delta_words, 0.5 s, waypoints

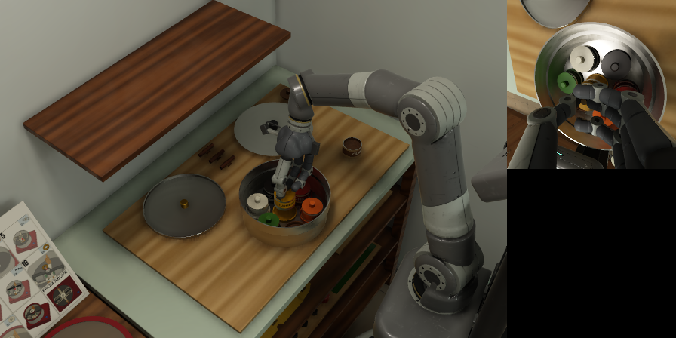R 41 1205 1080, -17 95 -27, 52 32 79, 9, tips 0 -30 181, 30 -16 152, 0 2 170, -30 -16 152. Base. Camera 1321, -3 73 69, 100 4 0

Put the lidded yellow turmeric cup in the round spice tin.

R down 42 tipaway 0 close 9t500515496i500500500m500484490r500500500 B500500500
